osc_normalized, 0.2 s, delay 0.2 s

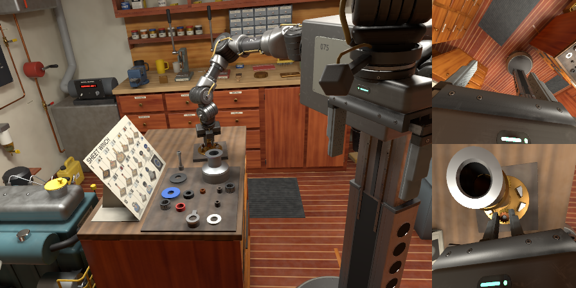R 305 -649 74, -9 -36 -93, -97 24 0, 22. L 466 428 543, 0 0 -100, 0 -100 0, 110. Base. Camera 772 694 771, -31 -84 -44, -92 39 -9

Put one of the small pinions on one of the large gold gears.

[-0.003, 0.004, -0.025, 0.000, 0.000, 0.000, 0.75, 0.000, 0.000, 0.000, 0.000, 0.000, 0.000, -1.00, 0.000, 0.000, 0.000]
